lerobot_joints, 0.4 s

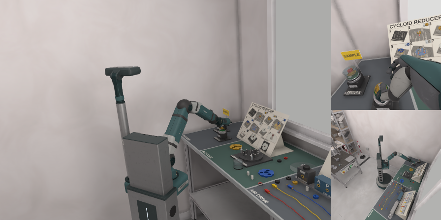R joints 6 35 90 -5 64, 797 -34 123, 61 48 -63, 62 -78 0, 21, tips 17 22 107, 17 72 107, 6 44 74. Torso joints 526. Base. Camera -1178 -960 906, 77 57 -28, 57 -82 -11
{"j1.pos": 5.6, "j2.pos": 34.7, "j3.pos": 90.5, "j4.pos": -5.0, "j5.pos": 64.1, "grip.pos": 21, "thumb_x.pos": 17.0, "thumb_y.pos": 22.1, "thumb_z.pos": 106.6, "index_x.pos": 16.7, "index_y.pos": 71.6, "index_z.pos": 107.5, "middle_x.pos": 6.3, "middle_y.pos": 43.6, "middle_z.pos": 73.9, "t1.pos": 526.0, "forward.pos": 0.0, "left.pos": 0.0, "turn_left.pos": 0.0}

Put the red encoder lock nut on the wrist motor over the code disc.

{"j1.pos": 13.0, "j2.pos": 29.7, "j3.pos": 97.7, "j4.pos": -6.9, "j5.pos": 63.5, "grip.pos": 22, "thumb_x.pos": 17.3, "thumb_y.pos": 22.3, "thumb_z.pos": 106.2, "index_x.pos": 16.7, "index_y.pos": 71.6, "index_z.pos": 107.4, "middle_x.pos": 6.3, "middle_y.pos": 43.6, "middle_z.pos": 74.0, "t1.pos": 526.0, "forward.pos": 0.0, "left.pos": 0.0, "turn_left.pos": 0.0}
